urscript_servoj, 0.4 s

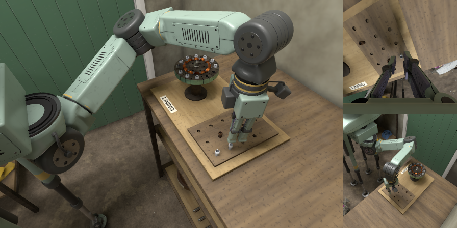R joints -31 109 71 104 66 103 -52, 630 -189 88, 0 1 -100, -45 -89 0, 18. Torso joints 452. Base. Camera 354 -401 501, 30 62 -73, 87 -49 -6
servoj([-0.5414, 1.9090, 1.2379, 1.8104, 1.1518, 1.7996, -0.9061])
rq_move(216)
set_torso([0.452])
set_base([0.000, 0.000, 0.0000])

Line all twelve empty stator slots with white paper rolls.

servoj([-0.5411, 1.8751, 1.2624, 1.8513, 1.1853, 1.7651, -0.8762])
set_base([0.000, 0.000, 0.0001])
